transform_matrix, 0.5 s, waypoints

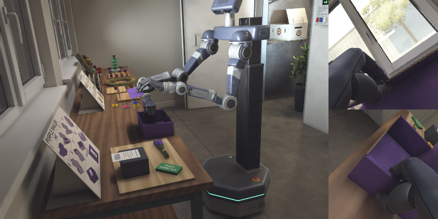R 591 34 774, 0 8 -100, -6 100 8, 3, tips 16 41 122, 19 60 124, 4 59 125, -12 58 121, -28 59 109. L 686 170 989, 88 -9 -46, -46 6 -89, 0, tips 16 -40 123, 19 -52 124, 3 -53 124, -13 -51 121, -27 -52 109. Base. Camera 932 1650 1346, -24 -92 -30, -96 27 -7
right matrix: -0.998 -0.059 0.001 0.591 -0.059 0.995 0.078 0.034 -0.006 0.078 -0.997 0.774; gripper: 0.003; thumb: 0.016 0.041 0.122; index: 0.019 0.060 0.124; middle: 0.004 0.059 0.125; ring: -0.012 0.058 0.121; little: -0.028 0.059 0.109
left matrix: -0.108 -0.457 0.883 0.686 -0.994 0.057 -0.092 0.170 -0.008 -0.888 -0.460 0.989; gripper: 0.000; thumb: 0.016 -0.040 0.123; index: 0.019 -0.052 0.124; middle: 0.003 -0.053 0.124; ring: -0.013 -0.051 0.121; little: -0.027 -0.052 0.109
base: 0.000 0.000 0.000

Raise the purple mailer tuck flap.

right matrix: -0.999 -0.052 -0.001 0.591 -0.051 0.996 0.073 0.034 -0.003 0.073 -0.997 0.771; gripper: 0.000; thumb: 0.019 0.069 0.108; index: 0.020 0.043 0.117; middle: 0.004 0.049 0.120; ring: -0.012 0.052 0.119; little: -0.027 0.059 0.110
left matrix: -0.102 -0.555 0.825 0.636 -0.995 0.054 -0.087 0.174 0.003 -0.830 -0.558 1.006; gripper: 0.001; thumb: 0.020 -0.072 0.106; index: 0.020 -0.037 0.117; middle: 0.004 -0.043 0.120; ring: -0.011 -0.044 0.119; little: -0.026 -0.052 0.109
base: 0.000 -0.001 0.000
